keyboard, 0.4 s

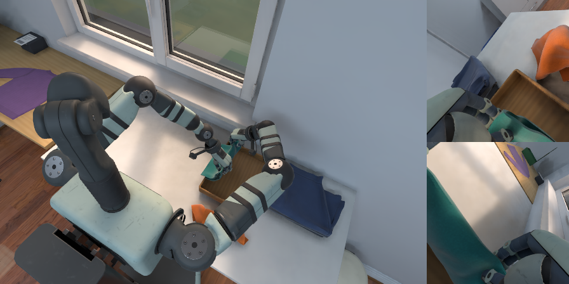R 165 893 656, 5 99 9, -87 0 50, 3, tips 16 36 102, 19 52 106, 5 51 106, -10 45 103. L 91 892 521, -1 100 1, -87 -1 49, 4, tips 14 -36 102, 18 -53 105, 3 -52 105, -10 -49 103. Base. Camera 1028, 5 80 60, 100 -7 0

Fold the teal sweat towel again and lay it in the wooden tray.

R> d31 f21 s18 x3 L> d31 f20 s17 x4
